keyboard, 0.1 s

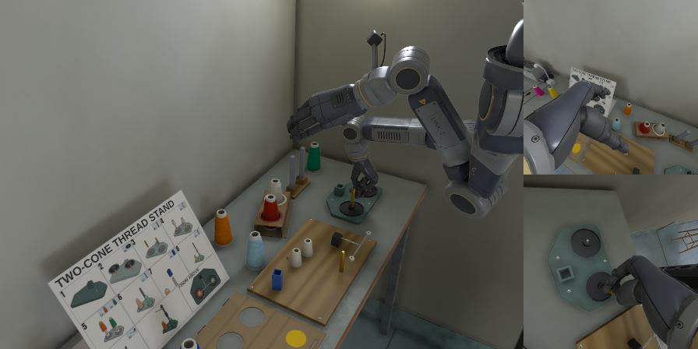R 277 793 1171, -38 92 -3, 92 38 9, 0, tips 4 60 113, 21 42 120, 6 62 127, -10 43 56, -22 42 51. L 114 412 876, -15 80 58, 98 4 19, 96, tips 15 12 123, 21 -106 124, 4 -106 125, -13 -107 122, -28 -104 102. Base. Camera 865, -1 53 85, 100 2 0

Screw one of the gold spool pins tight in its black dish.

R> e6
